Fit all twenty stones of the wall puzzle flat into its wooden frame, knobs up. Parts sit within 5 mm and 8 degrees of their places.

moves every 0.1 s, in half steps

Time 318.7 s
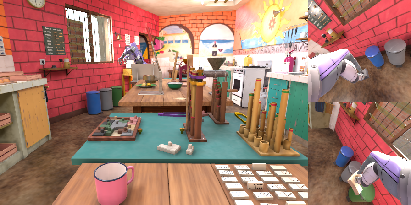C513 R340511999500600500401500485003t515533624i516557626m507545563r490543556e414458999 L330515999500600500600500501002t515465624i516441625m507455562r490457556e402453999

B507501506
B512500509
B517500512
B521501515
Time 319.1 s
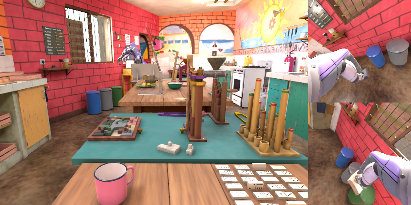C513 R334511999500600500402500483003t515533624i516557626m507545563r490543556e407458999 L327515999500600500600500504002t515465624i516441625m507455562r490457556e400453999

B525501518
B528501521
B532501525
B536502527
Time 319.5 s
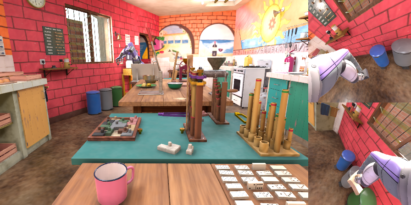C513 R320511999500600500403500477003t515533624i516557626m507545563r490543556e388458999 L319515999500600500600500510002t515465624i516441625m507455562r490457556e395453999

B540502530
B544502533
B548502537
B551503539
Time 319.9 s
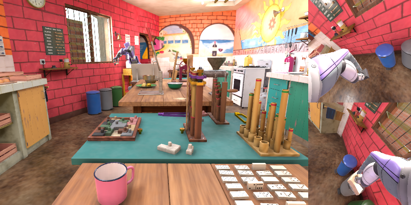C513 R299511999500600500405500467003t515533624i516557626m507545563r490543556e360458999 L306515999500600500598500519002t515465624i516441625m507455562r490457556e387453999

B553503540
B556503543
B560504546
B563504548
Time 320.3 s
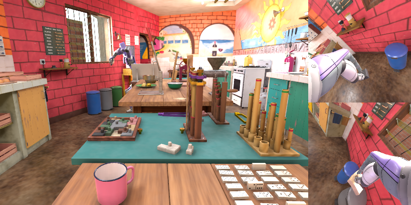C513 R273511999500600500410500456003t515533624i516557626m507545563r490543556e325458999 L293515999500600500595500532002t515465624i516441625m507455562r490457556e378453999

Rt500512496 B564504548
B567504550
B570505553
B572505555
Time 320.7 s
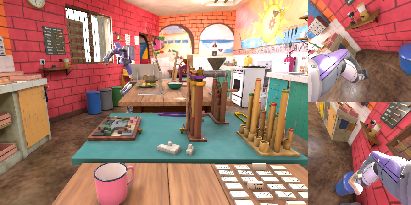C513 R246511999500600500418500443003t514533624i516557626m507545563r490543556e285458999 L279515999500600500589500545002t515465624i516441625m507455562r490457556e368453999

B573505556
B573506556
Rt503512496 B574506556
B577506558
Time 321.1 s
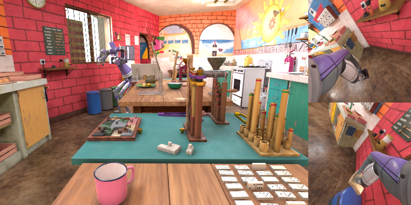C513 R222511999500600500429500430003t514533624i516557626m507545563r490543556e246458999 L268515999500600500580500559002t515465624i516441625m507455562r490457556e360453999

B576505558
B577505559
B578506560
B577506558
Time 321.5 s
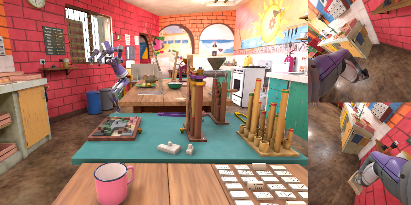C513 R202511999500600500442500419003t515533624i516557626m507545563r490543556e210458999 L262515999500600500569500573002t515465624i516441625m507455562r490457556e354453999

B576506558
B576506558
B576505558
B575505557
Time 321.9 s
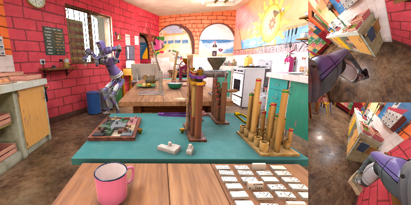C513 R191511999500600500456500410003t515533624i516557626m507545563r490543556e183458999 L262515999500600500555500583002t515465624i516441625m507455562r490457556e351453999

B576505558
B572505555
B572505555
B569505552
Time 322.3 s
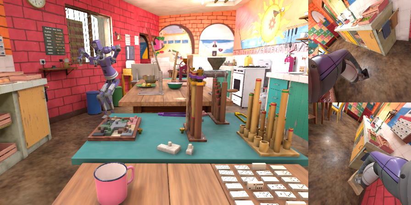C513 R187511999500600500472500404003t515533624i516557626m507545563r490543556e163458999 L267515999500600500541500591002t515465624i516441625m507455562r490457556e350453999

B567505551
B566504550
B563504548
B561504546
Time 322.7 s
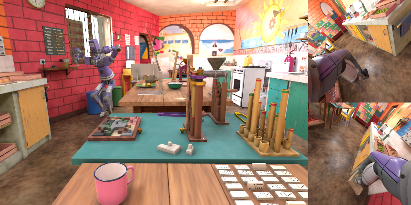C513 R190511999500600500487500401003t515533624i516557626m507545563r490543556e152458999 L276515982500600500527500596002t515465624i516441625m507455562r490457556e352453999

B558504544
B554503541
B550502539
B547502536
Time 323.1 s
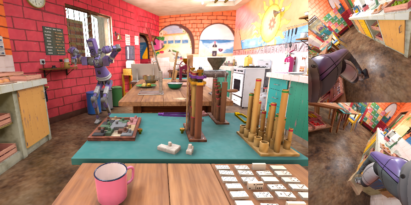C513 R196511988500600500498500400003t515533624i516557626m507545563r490543556e148458999 L285515963500600500516500599002t515465624i516441625m507455562r490457556e356453999

B545502534
B541502531
B538502529
B534502526
